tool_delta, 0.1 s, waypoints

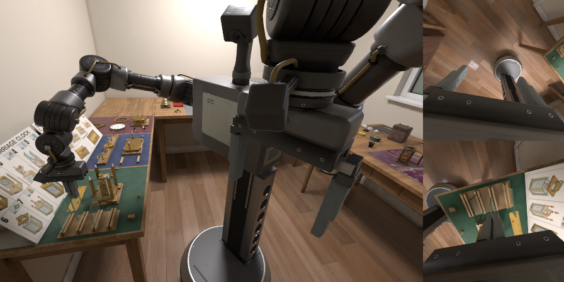R -453 497 524, 0 100 -1, -98 0 -20, 2. L 85 169 193, 0 100 0, -67 0 74, 110. Base. Camera 647, 2 46 89, 100 -5 0

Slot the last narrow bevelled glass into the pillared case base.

R432486389500500559498 L500501500 B500500500
